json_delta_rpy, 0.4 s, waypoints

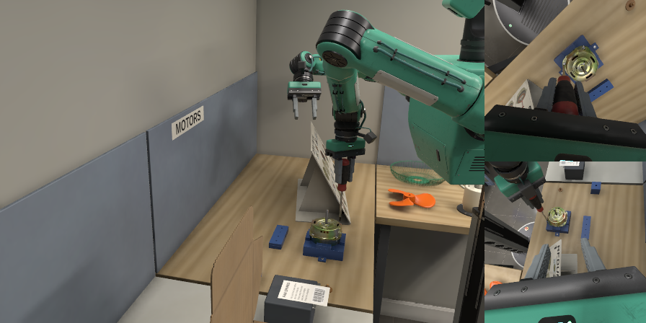R 435 -315 1213, 0 67 -74, 100 0 0, 50. L 341 -100 1069, -1 6 -100, 92 40 2, 29. Base. Camera 660 1187 1563, -1 -95 -32, -100 1 0

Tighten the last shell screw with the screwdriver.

{"right": {"position": {"x": -0.7, "y": -1.0, "z": -0.7}, "rotation": {"roll": 0.1, "pitch": 0.2, "yaw": 0.1}}, "left": {"position": {"x": -2.0, "y": -2.0, "z": 0.0}, "rotation": {"roll": -0.6, "pitch": -0.5, "yaw": 52.4}, "grip": 0.00}, "base": {"forward": 0.1, "left": -0.1, "turn_left": 0.0}}
